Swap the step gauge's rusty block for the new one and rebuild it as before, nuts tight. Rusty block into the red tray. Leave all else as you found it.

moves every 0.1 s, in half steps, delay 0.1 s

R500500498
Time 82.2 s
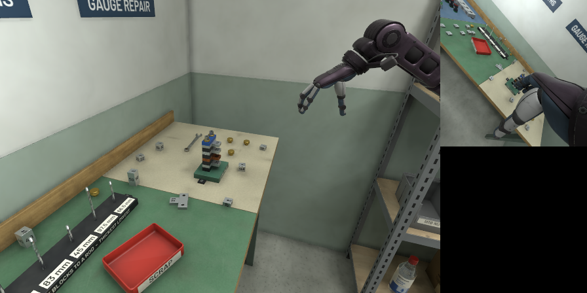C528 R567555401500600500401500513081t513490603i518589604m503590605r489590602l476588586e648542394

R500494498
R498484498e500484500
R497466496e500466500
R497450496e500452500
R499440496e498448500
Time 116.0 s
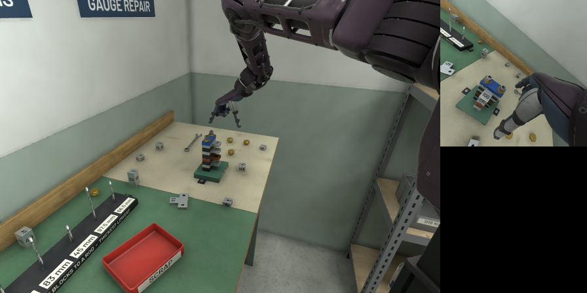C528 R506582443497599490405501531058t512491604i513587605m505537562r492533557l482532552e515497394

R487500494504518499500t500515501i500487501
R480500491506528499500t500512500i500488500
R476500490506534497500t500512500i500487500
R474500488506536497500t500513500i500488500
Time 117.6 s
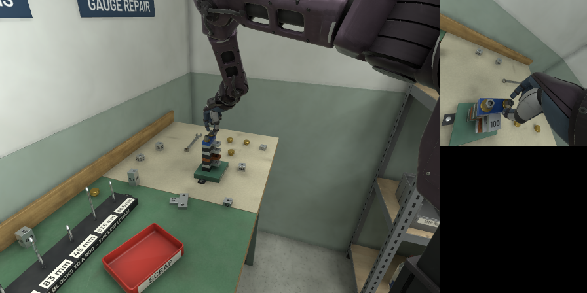C528 R495588440499600499442500581014t513521604i513558605m505537563r492534555l482533550e502494380

hold
Rt500504500i500495500
R500500500
Rt500504500i500495500
Rt500504500i501495500
Ri501495500
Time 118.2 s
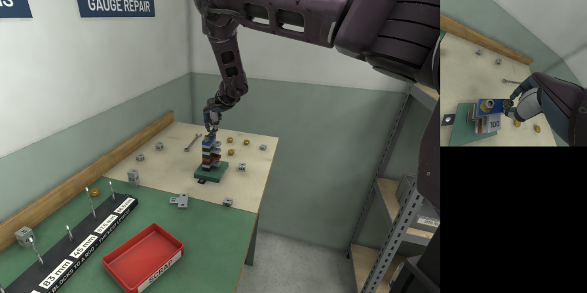C528 R495588440499600499442500581007t513525604i513553605m505537563r492534555l482533550e502494380

Rt500503500i501495500
Rt500499500i500495500
Rt500504499i500496499m500500499
Rt501517494i502484493m500500498r500500499l500500499
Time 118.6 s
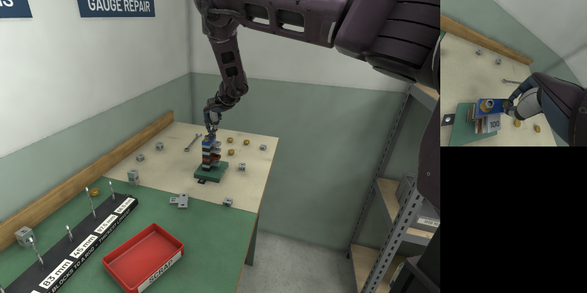C528 R495588440499600499441500581003t513527604i513548605m505537562r492534555l482533550e502494380

Rt503528487i505474485m500500497r500500497l500500498
Rt504532484i506471482l501500498
Ri506471482m500500497l501501498
Rr500500498l501501498
Rm500500497r500500498
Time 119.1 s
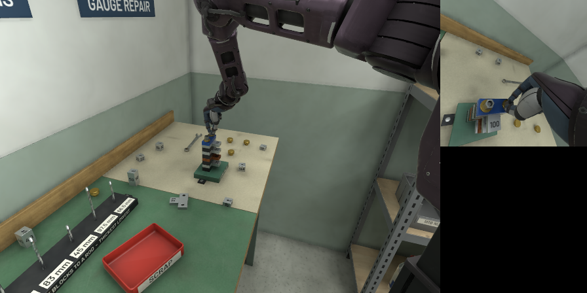C528 R495588440499600499442500581001t513528604i514547605m505537559r492534552l482534547e502494380

Rr500500498l500500498
hold
Rm500500497r500500498l500500498
hold
R502498498500496500500
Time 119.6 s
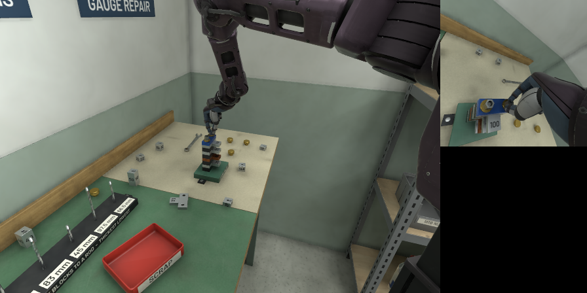C528 R495588440499600499442500581001t513528604i514547605m505537555r492533549l482534544e502494380

R502498498500488500500m500501498r500501499l500501498
R502498498500478500500
R502498498500470500500
R502498498500466500500
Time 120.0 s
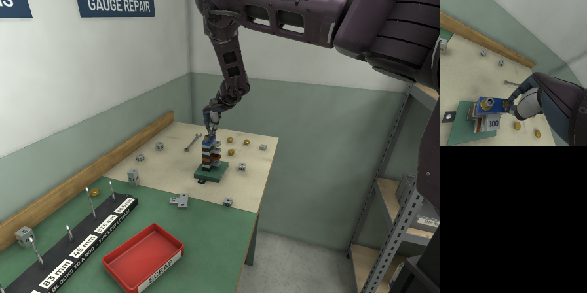C528 R495588440499600499432500574002t512528604i514547605m505538553r492534548l482535543e503494382

R502498498500464500500t505531484i506471483r500501499
R502498498500464500500
R502498498500462500500
R502498498500460500500e520508521
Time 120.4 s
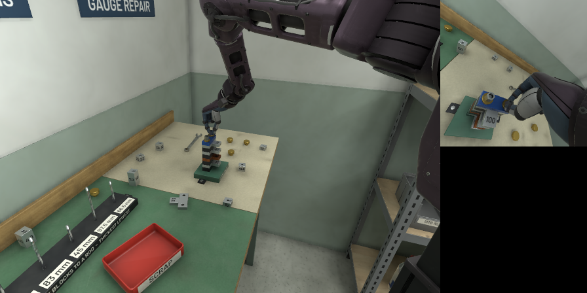C528 R495588440500600499417500555002t513528604i513547605m505538553r492535547l482535542e505496385

R502498498500454500500
R502498498500448500500
R502498498500438500500
R502498498500432500500
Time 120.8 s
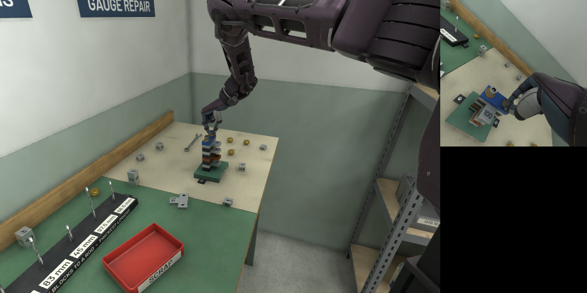C528 R495588440500600499403500525002t513529604i513548605m505538553r492535547l482535542e509499389

R502498498500430502500
R502498498500436502500
R502498498500454500500
R502498498500474500500
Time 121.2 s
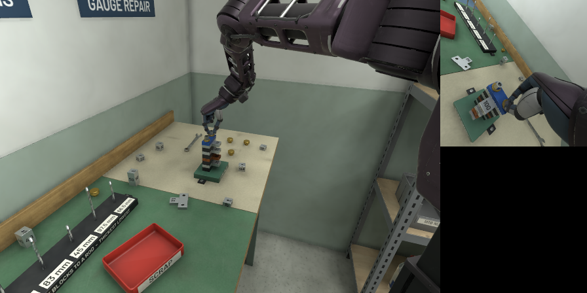C528 R495588440500600499401500484001t514529604i513548605m505538553r492535547l482535542e514505393

R502498498500490500500
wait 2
Rt501519493i504480491
Rt500503499i500496499
Rt500498500i500502500
